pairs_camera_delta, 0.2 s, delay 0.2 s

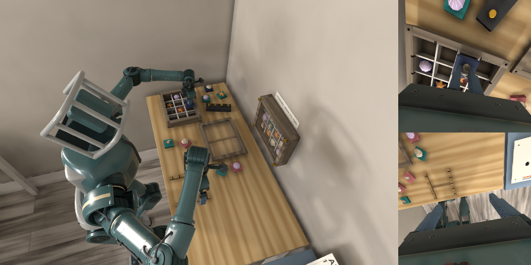R -3 203 935, 0 62 78, 28 75 -60, 110. L -60 -192 1546, -3 54 84, 37 79 -50, 16. Base. Camera 1180, 0 -62 -78

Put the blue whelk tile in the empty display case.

L: position x=+0 y=+11 z=+13 grip=-7 | base forward=+0 left=+0 turn_left=+0.0
